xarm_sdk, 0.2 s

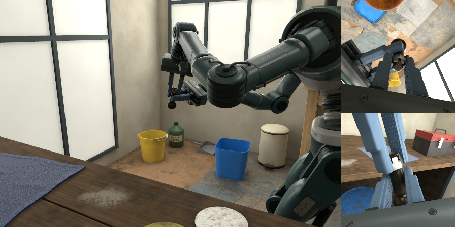R 487 231 164, 49 87 -1, 81 -45 38, 20. L 476 237 193, 30 -24 -92, 90 40 19, 21. Camera 11 1098 382, 47 -84 -28, -87 -49 -1
right.set_servo_cartesian([487.0, 231.1, 164.3, 91.3, -67.9, 149.4])
right.set_gripper_position(151)
left.set_servo_cartesian([475.6, 236.8, 192.8, 168.4, 19.7, 109.9])
left.set_gripper_position(162)

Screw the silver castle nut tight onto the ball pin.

right.set_servo_cartesian([487.2, 231.2, 165.0, 91.3, -67.8, 149.3])
right.set_gripper_position(1)
left.set_servo_cartesian([474.7, 236.3, 192.7, 163.3, 15.5, 92.7])
left.set_gripper_position(0)
